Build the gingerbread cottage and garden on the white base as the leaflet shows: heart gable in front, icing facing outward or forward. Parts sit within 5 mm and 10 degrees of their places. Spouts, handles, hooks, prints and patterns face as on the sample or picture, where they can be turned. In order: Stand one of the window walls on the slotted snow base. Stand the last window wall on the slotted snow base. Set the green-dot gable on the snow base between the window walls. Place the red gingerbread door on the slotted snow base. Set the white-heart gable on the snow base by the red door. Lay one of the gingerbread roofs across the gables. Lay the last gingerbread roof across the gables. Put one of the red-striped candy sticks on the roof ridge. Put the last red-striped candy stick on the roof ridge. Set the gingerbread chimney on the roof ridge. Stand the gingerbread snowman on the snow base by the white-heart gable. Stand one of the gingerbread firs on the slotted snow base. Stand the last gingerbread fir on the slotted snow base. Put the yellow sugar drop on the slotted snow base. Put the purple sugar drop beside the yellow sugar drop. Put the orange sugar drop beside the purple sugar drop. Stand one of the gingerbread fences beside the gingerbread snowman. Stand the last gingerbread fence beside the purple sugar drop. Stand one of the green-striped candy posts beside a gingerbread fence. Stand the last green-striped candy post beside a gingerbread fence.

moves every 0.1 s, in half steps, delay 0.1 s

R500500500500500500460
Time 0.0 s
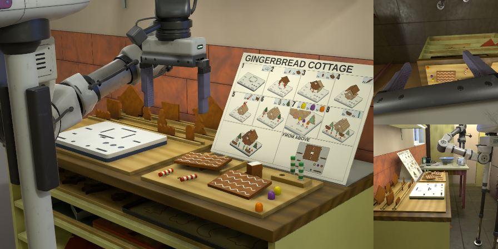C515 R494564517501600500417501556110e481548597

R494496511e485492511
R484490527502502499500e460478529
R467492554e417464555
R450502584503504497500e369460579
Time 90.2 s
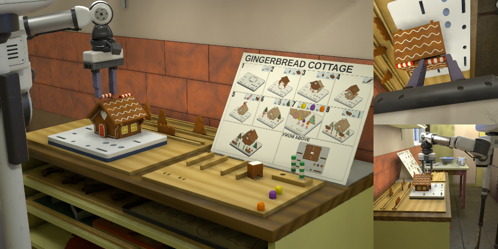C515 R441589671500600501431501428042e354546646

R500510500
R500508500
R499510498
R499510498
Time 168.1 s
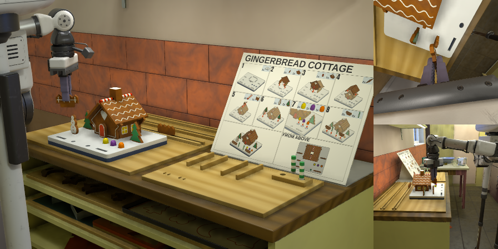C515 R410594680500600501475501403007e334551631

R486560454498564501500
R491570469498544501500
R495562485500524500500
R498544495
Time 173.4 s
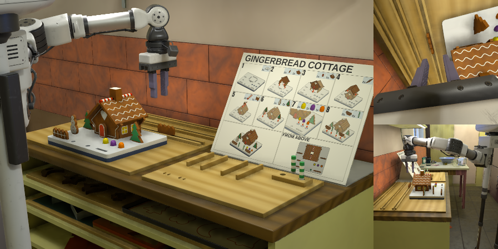C515 R480595683500600501431500428032e392545657

R511574504
R503550501
R500526500
R500510500
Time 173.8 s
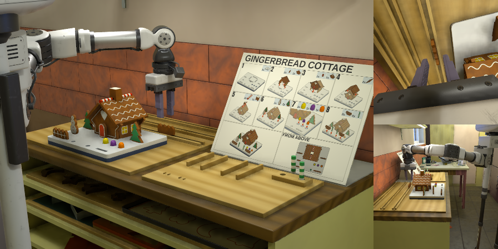C515 R483609684500600501431501428032e395552659

hold
hold
R500510500
R500522500
R501536502
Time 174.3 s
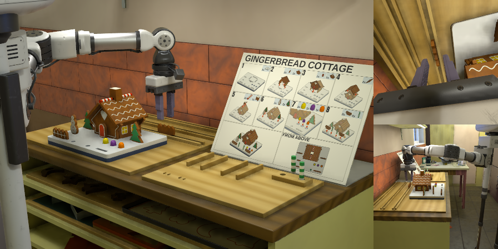C515 R483610684500600501431501428032e395553659

R501540502
R500536500
R500524500
R500512500
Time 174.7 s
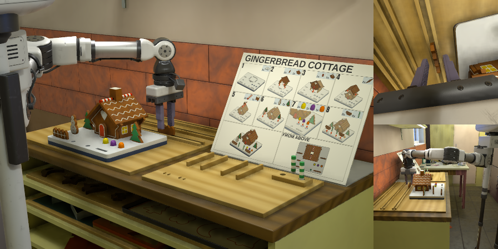C515 R483617684500600501431501428032e395557660

hold
hold
R500500500500500500469
hold
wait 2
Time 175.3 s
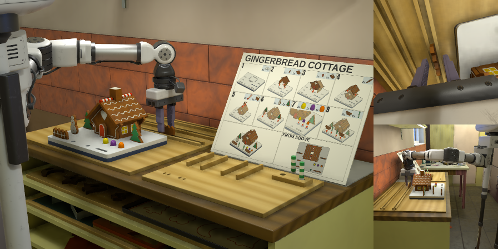C515 R483619684500600501431501428032e395558660

hold
hold
hold
hold
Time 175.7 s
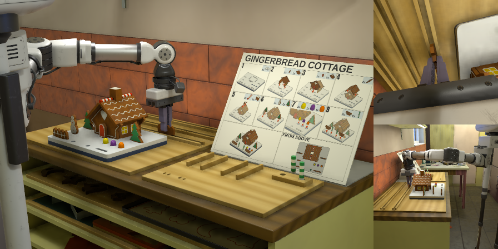C515 R483619684500600501431501428007e395558660

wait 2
R500480500
R497454499500498500500
R496422495500492500500
R491400491500484500500
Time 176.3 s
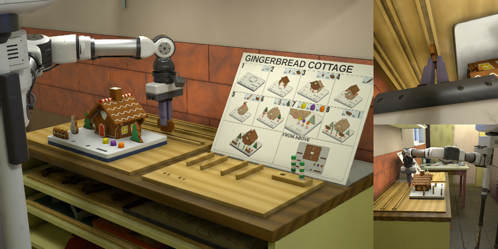C515 R482613684501600501432501427007e394555660

R483392481500464500500
R472398471500444500500
R465422461498428501500
R460448454498418501500e459472486
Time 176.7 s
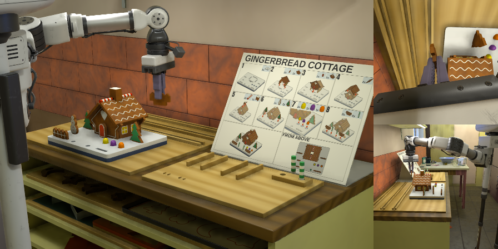C515 R478591679501600502457502410007e391544656

R459470453498412501500e453486488
R459486453500408500500e452496491
R459498453500408500500e449500490
R456506452498408501500e450498487
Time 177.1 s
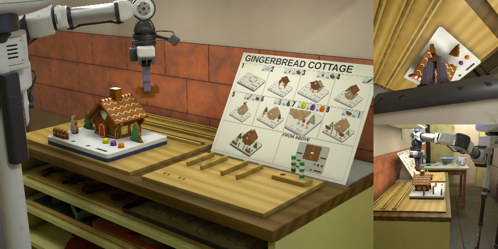C515 R470586669501600502520502402007e381539653

R456512452497408499500e452508491
R459514453500408500500e452502486
R459516453500410500500e456510489
R459514453498410501500e457506487
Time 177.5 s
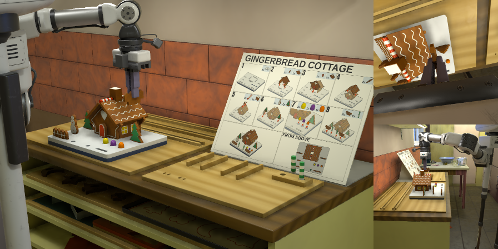C515 R460588659501600502576501435007e371539651

R459516453498408501500e456504485
R457520453498408501500e456508485
R458524451500408500500e456502480
R459528453500410500500e458512484
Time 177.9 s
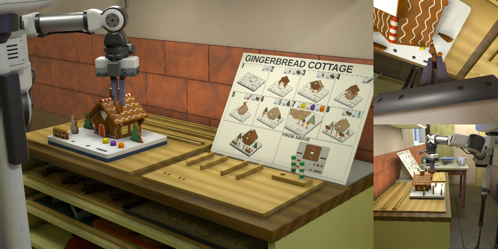C515 R452592649501600501600499495007e362541648

R459536453498410501500e460512483
R460546454497412499500e458500475
R465556461498424501500e467492475
R474562470500442500500
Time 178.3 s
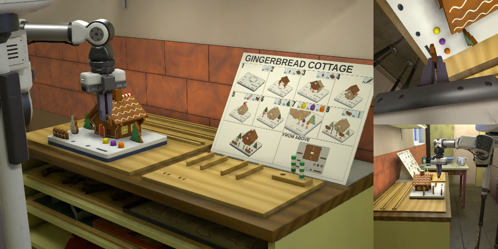C515 R443601640501600501583499555007e352542643

R486558482500466500500
R495544494500486500500
R499524498
hold
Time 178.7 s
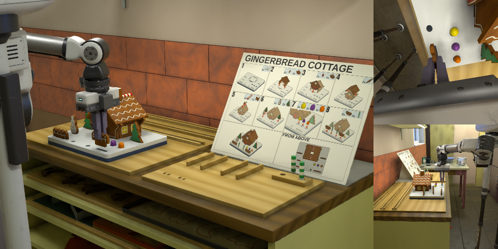C515 R440612636501600501570499572007e350542641

R500500500500500500500
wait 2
R500504500
R502510499
R502510499
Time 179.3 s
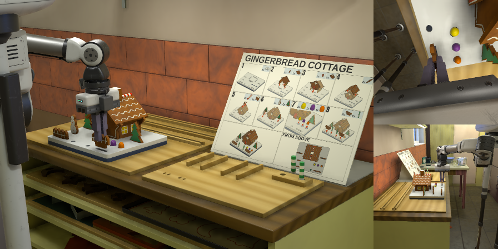C515 R440612636501600501569499572007e350542642

R500508500
R500508500
R500510500
R501510502
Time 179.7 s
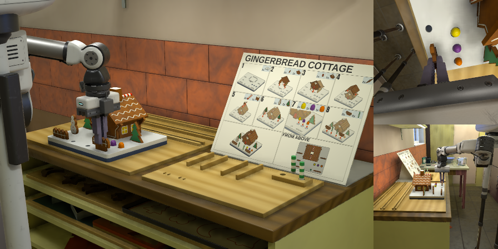C515 R440614636501600501569499572007e350543642

R500508500
R500508500
R500508500
R500506500
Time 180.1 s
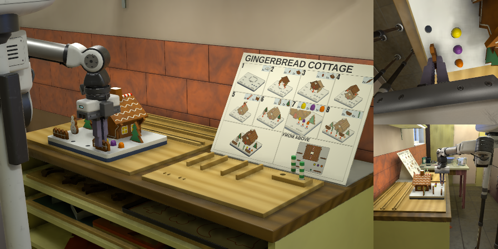C515 R440616636501600501570499572007e350544643

hold
hold
R500502500500500500511
hold
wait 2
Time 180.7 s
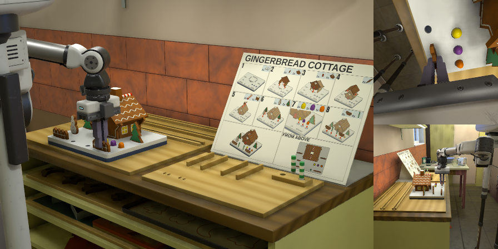C515 R440617636501600501570499572007e350544643

hold
hold
hold
hold
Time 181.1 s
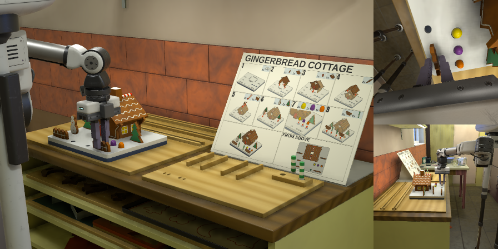C515 R440617636501600501570499572018e351544643

hold
hold
R500480500
R502458499
R513446494499508498500
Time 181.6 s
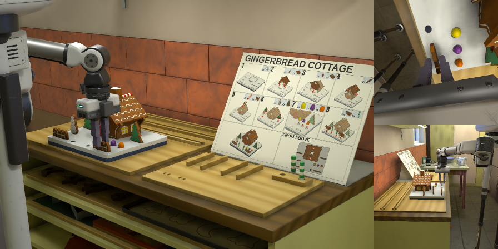C515 R440614637501600501570499572018e350543643

R531446486499520498518
R562454477500540496500
R588464467500556496500e583502548
R603476460499566494500e605512554
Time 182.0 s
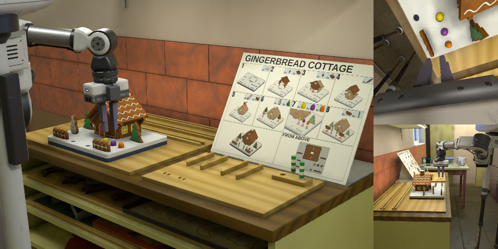C515 R450604633503600501583497556020e356540644

R608484458501570493500e613514548
R609490455503572492500
R609494455503572492500
R610494457503572492500
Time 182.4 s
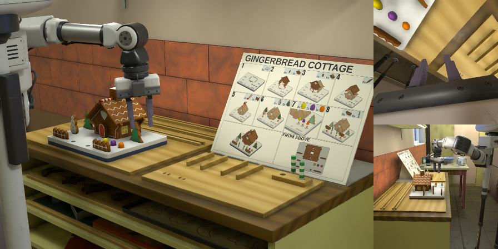C515 R472600623507600499599493508036e379542654

R610494457504570489500
R610494457506570489500
R610494457507570490500
R612494456508572490500
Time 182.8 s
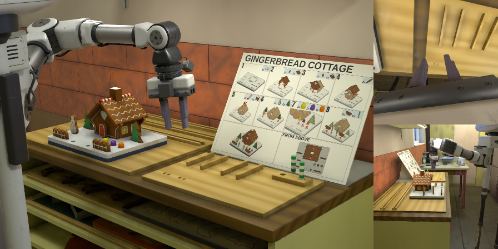C515 R495599614512599498590488458036e404545657

R612494456508572490500
R610494457508570490500
R611492459510570489500
R611492459511570486500
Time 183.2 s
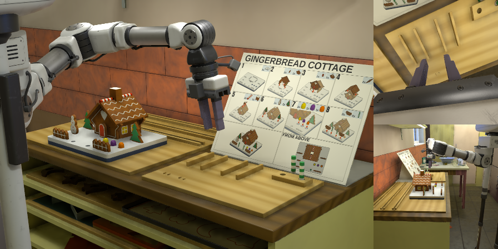C515 R519597604517599496556487418036e427548652

R611494459512570488500
R611500459512568488500
R611504459512566488500
R600514464512558488500
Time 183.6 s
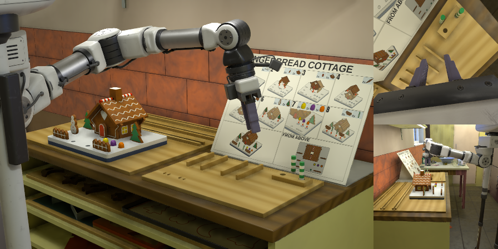C515 R542597595522597495508493401036e447551643

R585524470511548491500
R560530482507532492500
R536530493505516496500
R515518500
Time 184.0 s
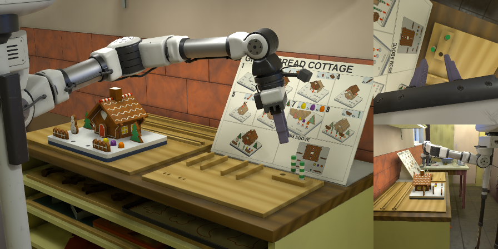C515 R558601589525597494477500403036e461556633

hold
R501500502499500498500
hold
hold
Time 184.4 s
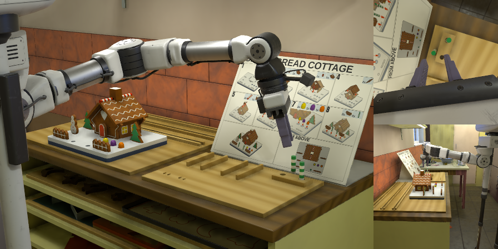C515 R559603589526596494476500403036e462557632

R503514503
R511530504
R515548504
R517556499
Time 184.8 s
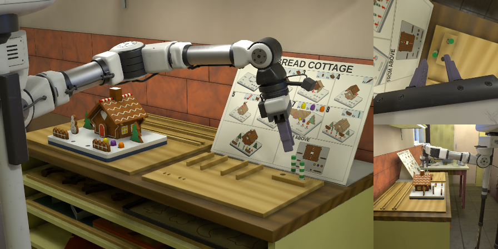C515 R560607590526596494476500403036e463559632

R514550496
R510534498
R504518500
hold
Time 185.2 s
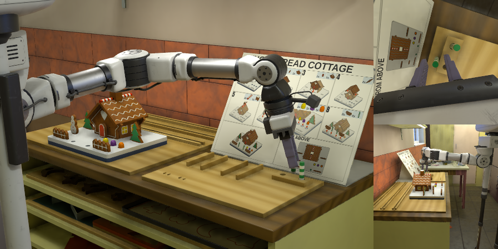C515 R563616589526596494476500403036e465564630

hold
R500498500500500500471
hold
R500500500
hold
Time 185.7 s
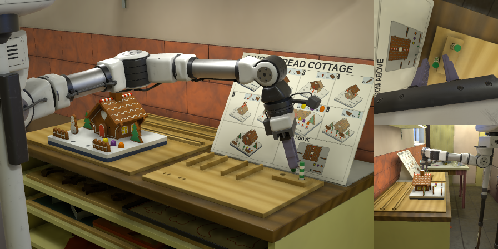C515 R563616589526596494476500403023e465564630

hold
hold
hold
R500500500500500500496
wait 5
R498480501
R493458503
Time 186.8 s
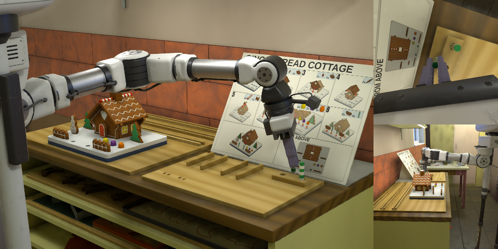C515 R563616589526596494476500403010e465564630

R469444514
R442448528e453476543
R412460544e426484566
R389476552
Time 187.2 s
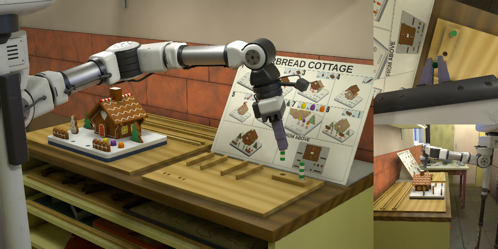C515 R554606593527596494476501403010e459559635

R379486557
R377494557
R377496557
R377498557
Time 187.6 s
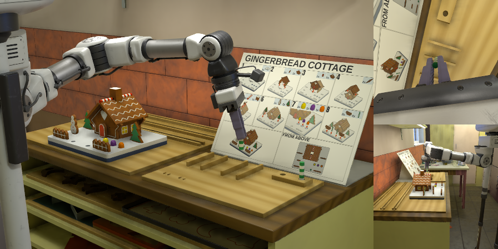C515 R530603605527596494476501403010e438557650

R377498557
R377498557e373516530
R377496557
R376496556
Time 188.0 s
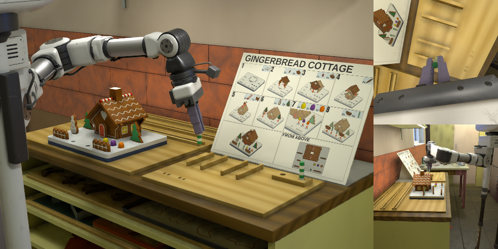C515 R504602617527596494476501403010e411558659

R377498557
R379498557
R379496557
R377496557
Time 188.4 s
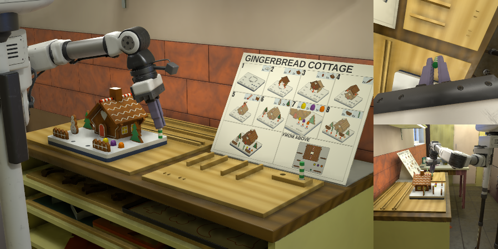C515 R478602629526596494476501403010e381562660

R378496559e372536454
R377496557
R379496557
R379496557
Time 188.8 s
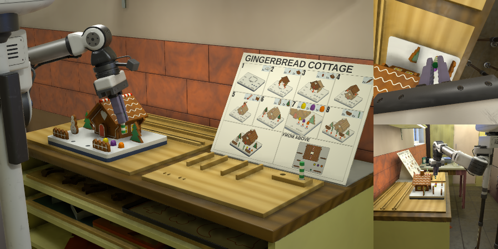C515 R456601640526596494476501403010e353569650

R378500559
R379506558
R392520553
R412532544
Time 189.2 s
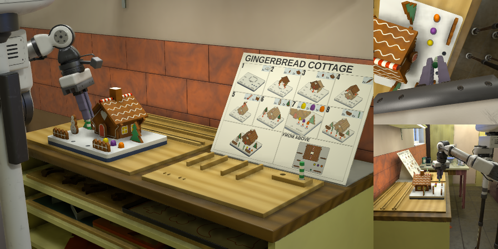C515 R428601654526596494476501403010e333577635

R446540526
R475540513
R494526505
hold
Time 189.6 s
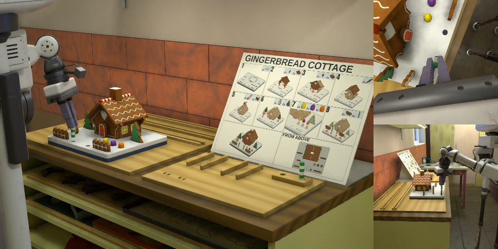C515 R418609659525597494476500403010e326584626

R500500500502500499500
hold
hold
hold
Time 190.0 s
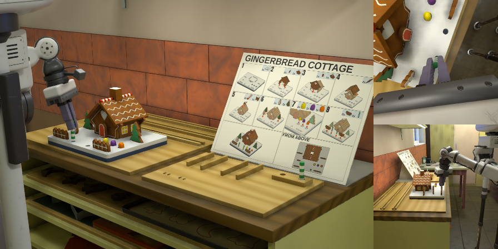C515 R418609659525597495476501403010e325584625

R500504500
R500510500
R500510500
R500508500
R499508498
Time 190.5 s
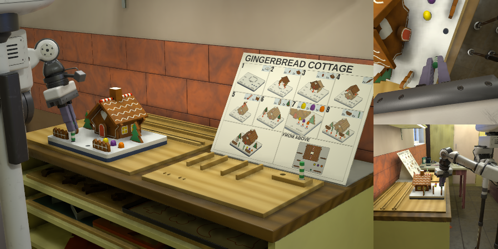C515 R418611659525597495476501403010e325585625

R499510498
R500510500
R501510502
R500508500
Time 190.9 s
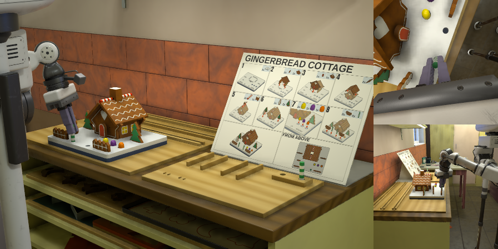C515 R417612659525597495476501403010e325586624

R500508500
R500506500
hold
hold
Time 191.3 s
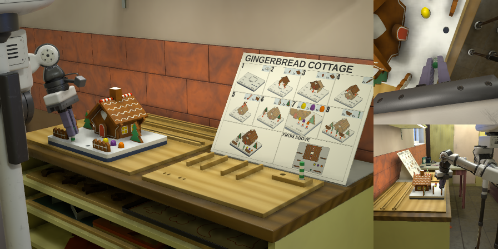C515 R417614659525597495476501403010e325587624

R500502500500500500511
hold
hold
hold
hold
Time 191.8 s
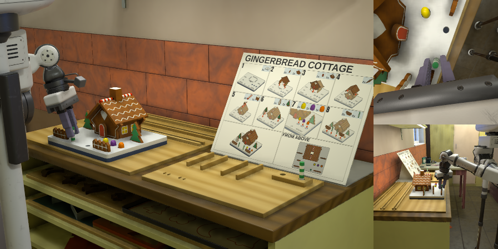C515 R417614659525597495476501403021e325587624

hold
hold
hold
hold
hold
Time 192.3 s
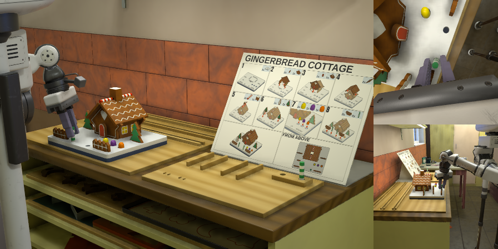C515 R417615659525597495476501403021e325587624

hold
hold
R494480501
R490458502
R495442498
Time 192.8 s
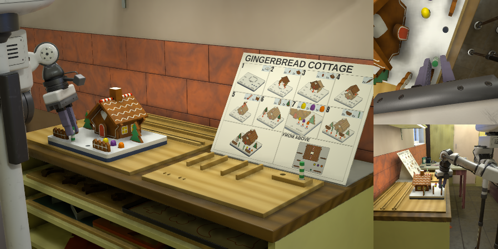C515 R417612659525597495476501403021e325587624

R510442489500502500514
R545450473500506500500
R579464456498510501500
R604478444498512501500
